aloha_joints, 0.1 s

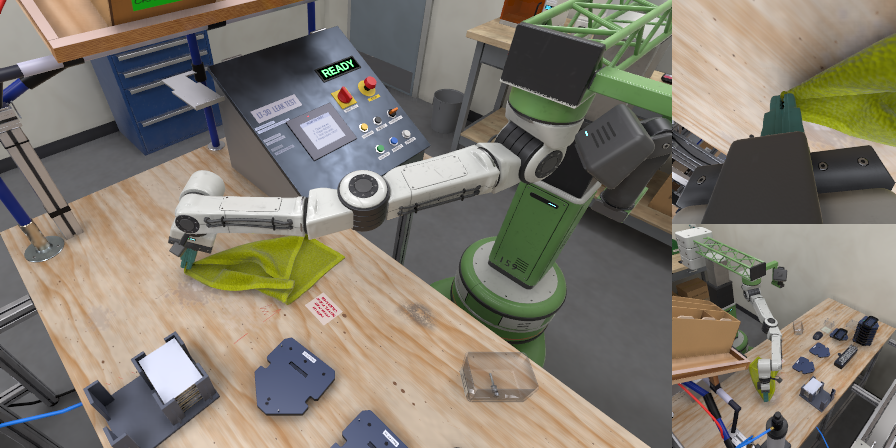R joints 19 82 79 28 -73 -67 86, 939 -461 956, 29 -22 -93, -67 64 -37, 3. Torso joints 428. Camera 1117 239 1701, -50 -52 -70, -73 69 1
[0.328, 1.439, 1.384, 0.492, -1.281, -1.170, 1.499, 0.03, 0.428]

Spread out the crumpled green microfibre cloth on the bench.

[0.326, 1.438, 1.384, 0.498, -1.277, -1.164, 1.495, 0.30, 0.428]
